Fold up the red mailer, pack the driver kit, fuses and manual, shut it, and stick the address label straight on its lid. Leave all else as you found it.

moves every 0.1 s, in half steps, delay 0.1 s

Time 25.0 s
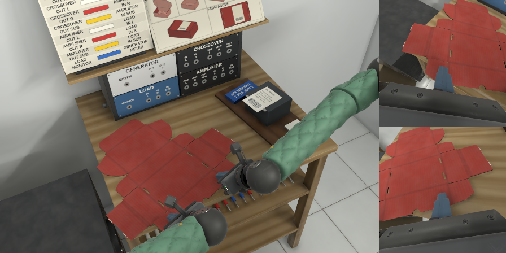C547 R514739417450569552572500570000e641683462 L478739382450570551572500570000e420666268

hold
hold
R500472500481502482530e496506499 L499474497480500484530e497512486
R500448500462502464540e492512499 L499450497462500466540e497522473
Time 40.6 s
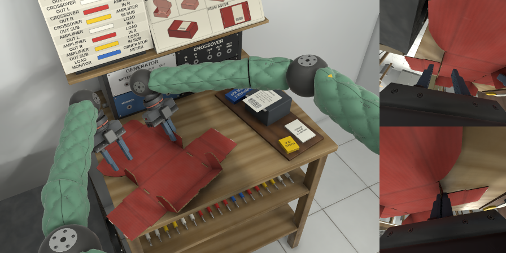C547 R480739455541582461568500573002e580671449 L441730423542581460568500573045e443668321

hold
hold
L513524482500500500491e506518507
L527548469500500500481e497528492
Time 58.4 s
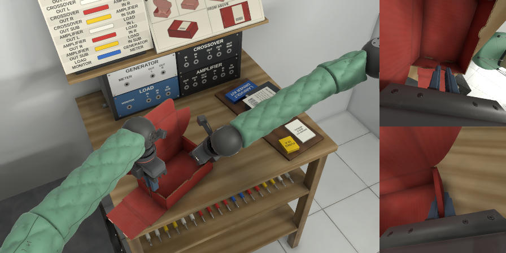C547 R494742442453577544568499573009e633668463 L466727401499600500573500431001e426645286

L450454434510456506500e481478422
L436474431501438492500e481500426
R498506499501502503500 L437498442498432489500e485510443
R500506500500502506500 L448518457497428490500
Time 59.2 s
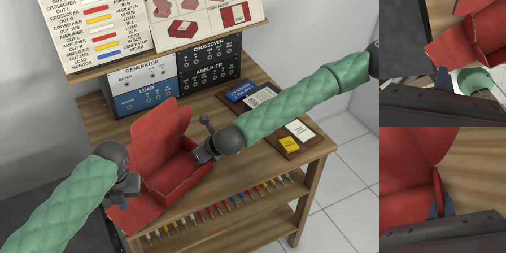C547 R494741442450576543569505572009e636669463 L447726382496600502599504514000e421641261

L464534478500428496500e495524490
L464534478500428496500e495526490
L467538479501432492500e495530490
L480554486513458482500e491552467
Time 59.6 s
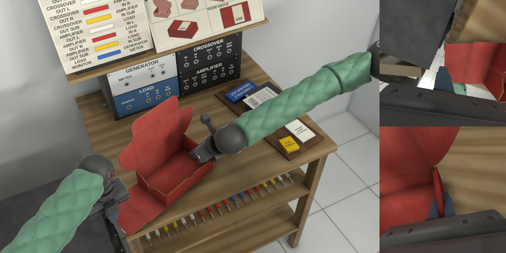C547 R494741442449575542569506572009e637670463 L439734377499600500578501563000e420645257

L495566496524484475500e490568458
L509548505521498478500e494560476
L518514515516500487500e498536495
R500504500504500501500 L524484522525500486500e499528480
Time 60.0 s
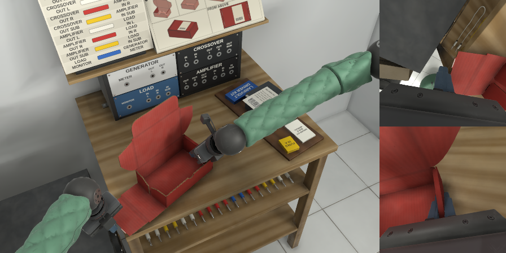C547 R494741442449575542569506572009e637670463 L438744377514598513567481571000e418655249

R498504499510500497500 L523466519537498482500
R496504494512500496500 L523456519548492482500
R494504493511500498500 L520452520553488484500
L523452524556482487500
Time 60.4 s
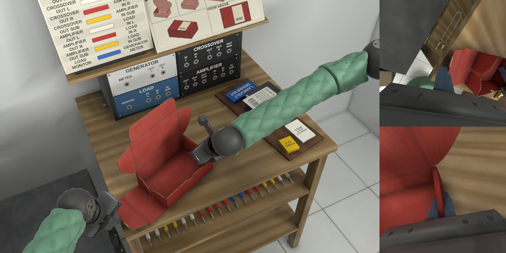C547 R494741442453576545569499573009e634669463 L442738381523589540561455565000e418660238

L525452529555478491500e505530448
L528452532546478496500e503514471
L533454532535478505500
L540460537516480519500
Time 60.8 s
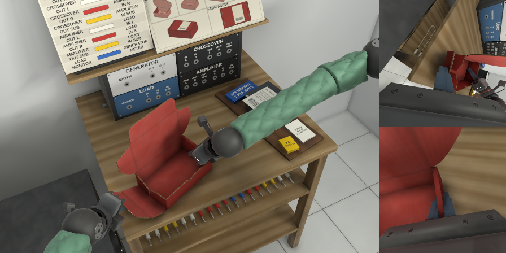C547 R494741442453575546568499573009e634669463 L446728387517568571550432554000e419665226

L544460541503482531500
L543470540492484538500
L537484538489486541530
L533500536495486536500
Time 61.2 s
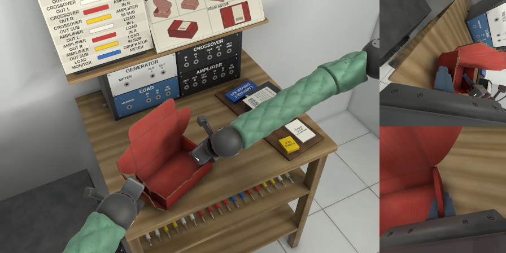C547 R494741442453575546568499573009e633669463 L454722395493569572556443560000e418664235

L538512536504486529540e503520587
L540526537504490517540
L541534539502496507537
L535530533498500506500
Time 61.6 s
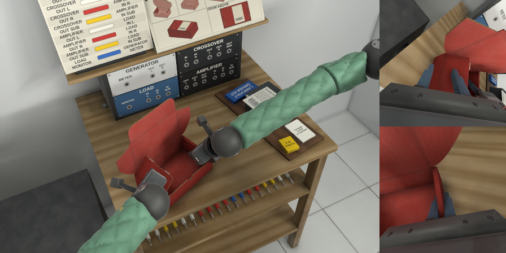C547 R494741442453576545568499573009e633669463 L461726403475566571560453565054e418667251

L523526524492502510495
L510528512480502520500e510482568
R501504498 L499530504470500529484
L493528497465500536500
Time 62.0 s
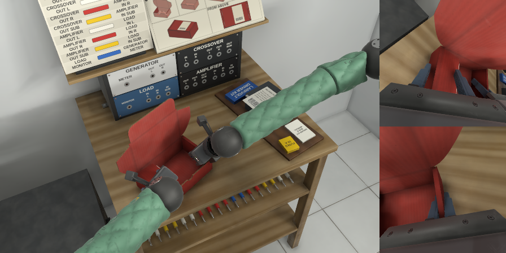C547 R494741442453576546569498573009e633669463 L464732408469570564565466568049e420668263

L490528494462500537490e518466582
L483524489460500538487e525462587
L481522488459500540500e525464585
L485510490470498527500e520478559
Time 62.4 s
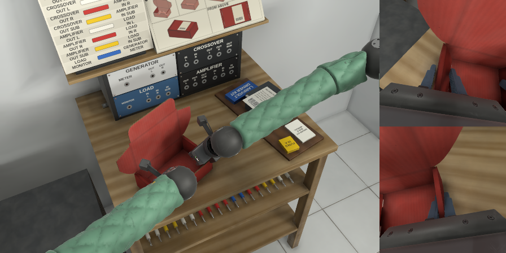C547 R494741442454576546569498573009e633669463 L461737406449574544569505572034e423660279

L490502492487498512465e509492527
Le505504510
hold
hold
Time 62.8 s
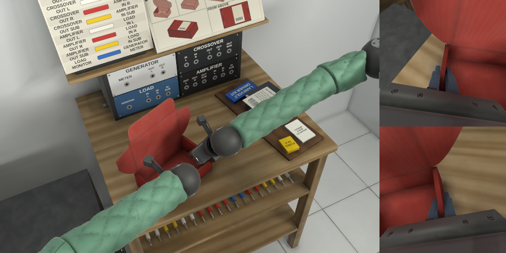C547 R494741442454576545569499573009e633669463 L460737405444573539569515571013e425655285

hold
L501506498501496498500
L503506499507496492500
L502508501511498489500
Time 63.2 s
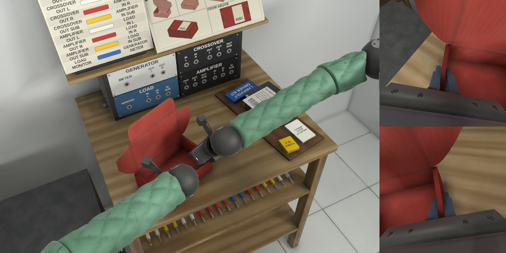C547 R494741442454577545569499573009e633669463 L460737405447574542569509572011e424656283

L502508501508498490500
L502508501504498495500
hold
hold
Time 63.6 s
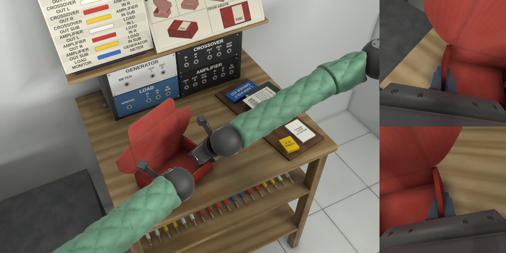C547 R494742442454577545569498572009e633669463 L460737406452575546569500572008e422660278

L502518501500500500508
L502530501
L503540499e505526515
L503542499e505524515
L500534500501500498508
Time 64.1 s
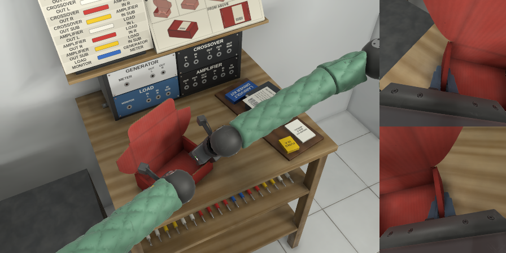C547 R494742442454577545569499572009e633669463 L460741405451575546569501572010e423661279

L500532500
hold
hold
hold
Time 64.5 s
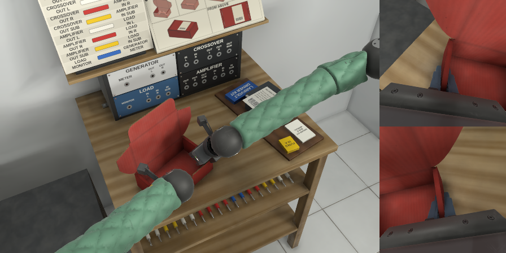C547 R495741442454577545569498572009e633669463 L461742405454577544569500572010e423661279

hold
R496496499506500507516 L497508503507500505515
R496492499503500508521 L497492503507500505521
R496482499 L497480503
R499472497504500506514 L498470499507498505511e499492502
R502448494 L504448495
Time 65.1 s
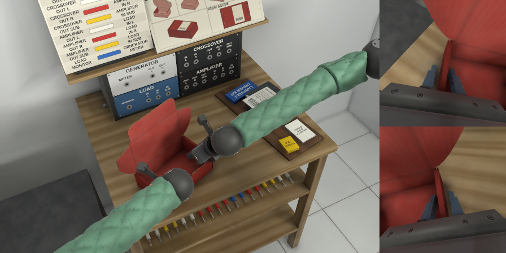C547 R494741442453576545569500572030e634669463 L460741406453576545569500572031e423661279

R505430491e506472502 L507430492
R508426490 L508428490
R511432494501496498536e506464500 L506428485498500499497e499462491
R534450513493480480500 L489430455483500483500e491452456
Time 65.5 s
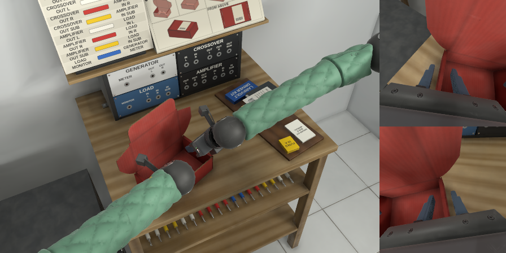C547 R495728441452575546569500572040e636663464 L461728405452575546569500573040e422655277

R558470533483462461500 L472430421466500466500e486452424
R572478540479454454500 L462430404459500456500e488458414
R574480541478452451500 L464432403457500456500
R573482543476452450500 L471442420465500463500
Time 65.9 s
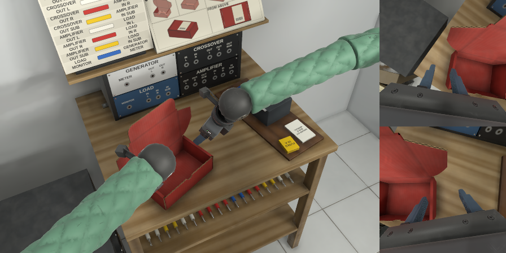C547 R505721447462588529550493586076e647652463 L457714392468590530569500572037e420644263

R573482545476450450500 L477458442474500473500
R569484550479452454500 L488480470484500485497
R566486562482452459500 L496492488494500493497
R556490583488452474500e496498500
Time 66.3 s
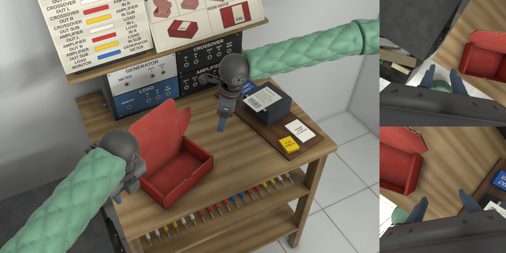C547 R520717457489599506514496599076e652647462 L452705379487598512569500572034e420641253

R547496606498452489500e506506500 L501498496
R542496619501452496500e506510500
R541500623501452498500e502512501
R540500626500452500500e497512501
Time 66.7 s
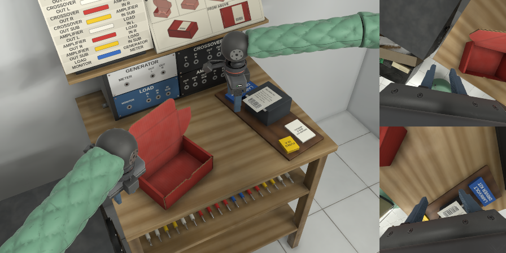C547 R530717478500600500479500598076e656647462 L453705379488599512569500572034e420641252

R536502623502454501500
R535510616502454501500
R531520598503458499500
R521534564503474499500
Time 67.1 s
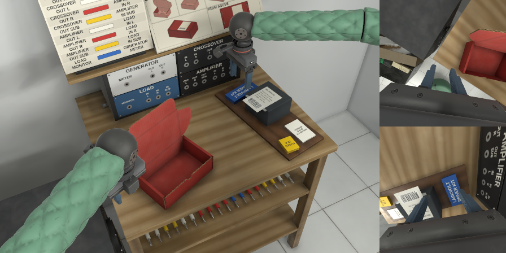C547 R538718505500600499447500585076e657650462 L453705379488599512569500572034e420641252

R507542526e473518505
R500528504
hold
hold
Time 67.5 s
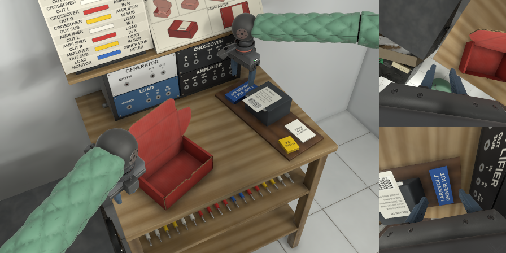C547 R540726514500600500437500578076e656652462 L453705379488599512569500572034e420641252

hold
R501550496
R500596496500502500500
R500592496e470542506
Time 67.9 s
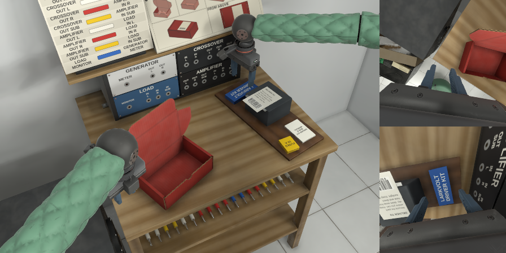C547 R540729514500600500438500578076e655654463 L453705379488599512569500572034e420641252

R499544497500502500497e478520502
R500514496e480510501
Re480508501
R500496496500498500497
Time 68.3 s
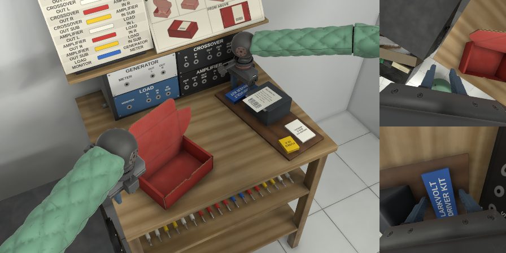C547 R540742514500600500439500579073e654659463 L453706379488599512569500572034e420640252

hold
R501496498500500500497
hold
R501496498500500500497
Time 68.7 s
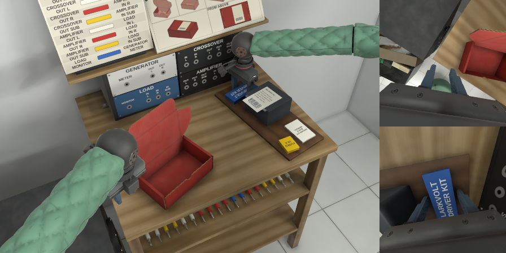C547 R540743514500600500438500579067e654659463 L453705379488599512569500572034e420641252

hold
R499496497500500500497
hold
R500496496502500501497
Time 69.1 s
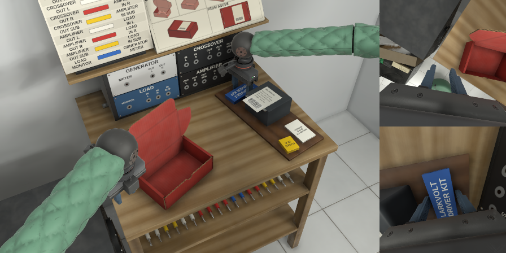C547 R540742514500600500438500579061e654659463 L453705379488599512569500572034e420641252

R501496496
R501496498500500500497
hold
R501496498500500500497
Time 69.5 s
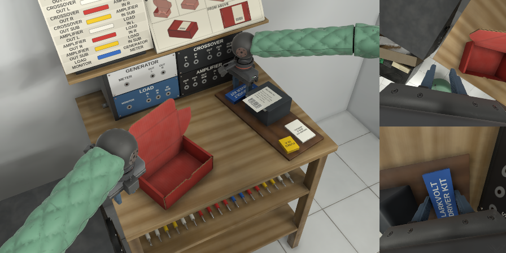C547 R540742514500600500438500579055e654659463 L453705379488599512569500572034e420641252

hold
R501496496500500500497
hold
R499496497500500500497
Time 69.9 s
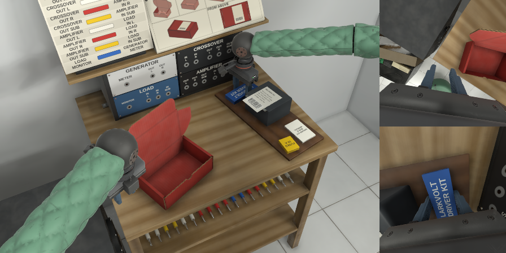C547 R540742514500600500438500579051e654659463 L453705379488599512569500572034e420641252

hold
R499496497500500500497
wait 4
R501494496
hold
hold
hold
R501440498
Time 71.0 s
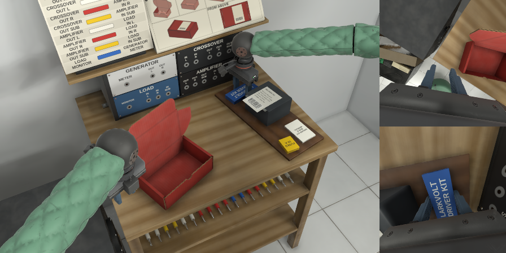C547 R540742514500600500438500579051e654659463 L453705379488599512569500572034e420641252

R500386494e494462500
R495372474
R488404448
R475448413501496498500
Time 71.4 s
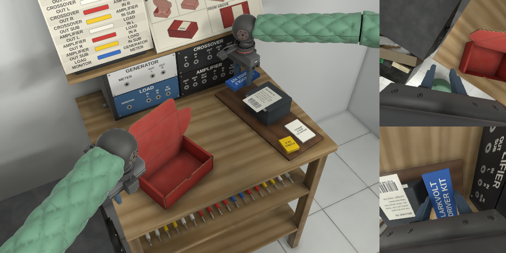C547 R540722510500600500438500579051e657652462 L453705379488599512569500572034e420641252

R466478387e482492502
R463492368500494500500e482492502
R462494364e475496503
R461492361498496499500e466496504
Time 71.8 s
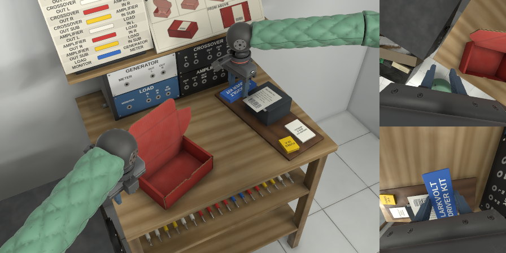C547 R533718487500600501436499576051e658649462 L452706379488599512569500572034e420641252

R458494362498494499500e453498506
R445498374498494499500e440498507
R430504386500494500500e414502508
R414510394500494500500e399502506
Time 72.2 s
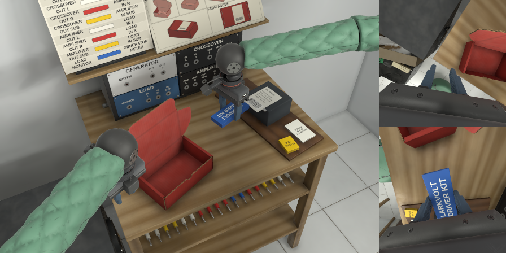C547 R524718459500600501433500574051e651647462 L453705379488599512569500572034e420641252

R403510396e383504503
R400510402497496501500e375506497
R403510405498494499500e372512492
R402514403500494500500e368514486
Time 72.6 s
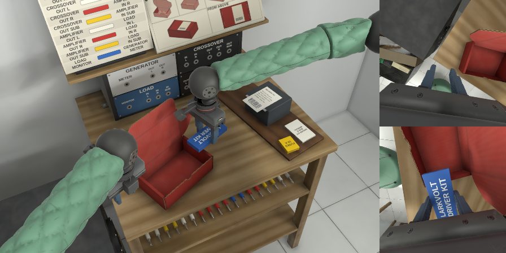C547 R504721438500600500430500572051e630646462 L452706379488599512569500572034e420641253

R406516409e379514481
R421516427499498502500e398514480
R443514448499498502500
R471508474
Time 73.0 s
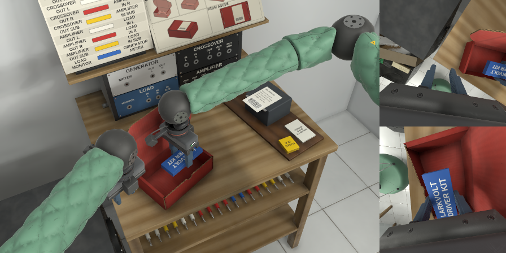C547 R485725421501600500429500570051e606647459 L452706379488599512569500572034e420641252

hold
R502496501
hold
hold
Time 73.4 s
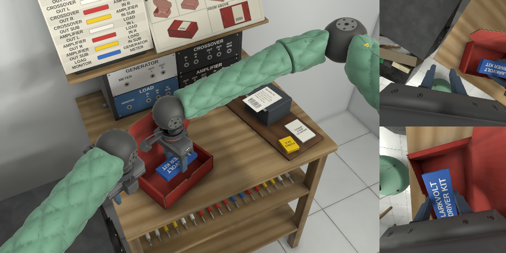C547 R483726418500600500428500570051e601648457 L452705379488599512569500572034e420641252

hold
R504498501
R506498502
R506498502
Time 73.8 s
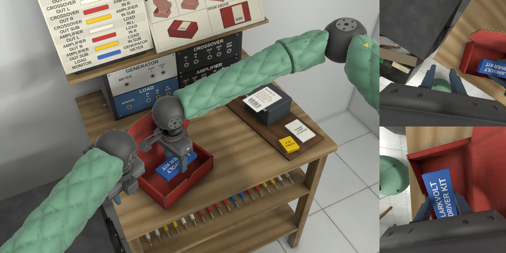C547 R483726419500600500428500570051e601648457 L452706379488599512569500572034e420641252

hold
hold
hold
R502526501
R501556503
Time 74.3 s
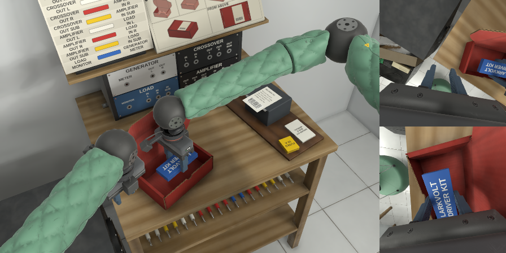C547 R483726419500600500428500570051e602649458 L452705379488599512569500572034e420641252

R499570502e482540497
R499566502
R502550501
R503534499500500500509
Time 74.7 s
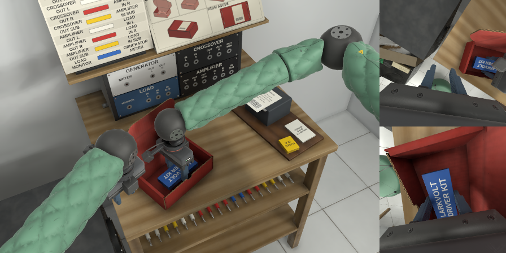C547 R483739419500600500428500570051e600655457 L452706379488599512569500572034e420641252

R503514499
hold
R502498501
hold
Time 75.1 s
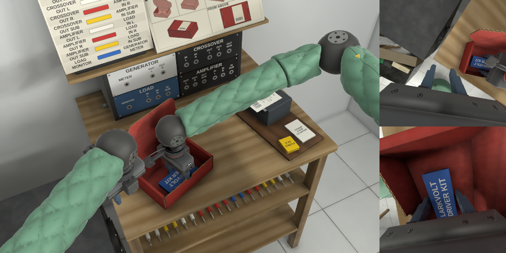C547 R483744419500600500428500570060e599658457 L452705379488599512569500572034e420641252

hold
R503464499
R503428499e496474499
R502410501e503458499
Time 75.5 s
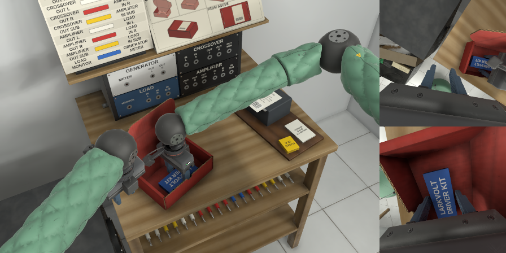C547 R483740420500600500428500570060e600657457 L452706379488599512569500572034e420641252

R511416500500502500519
R558444505500504500500
R606462515500508500500
R635478517500510500500e618498522
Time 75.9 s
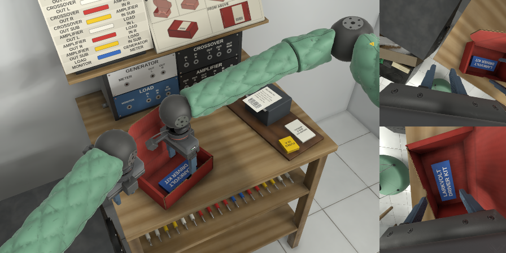C547 R490725421500600500430500571079e606648459 L452706379488599512569499572034e420641252

R639480517500510500500e627494516
R635482515500510500500e623496508
R637482516498510499500e628502502
R635480515499510497500e630506496
